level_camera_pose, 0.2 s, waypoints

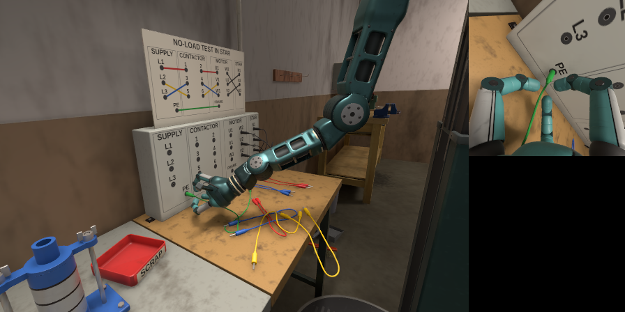R -135 320 662, -76 36 54, 35 -47 81, 26, tips 0 -21 136, 18 11 136, -18 11 136. Base. Camera 381, -1 27 96, 100 4 0
R466580415424536554535453581026t500500500i500500500m500500500 B500500500

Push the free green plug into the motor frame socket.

R473572411433555549528458586025m501499500
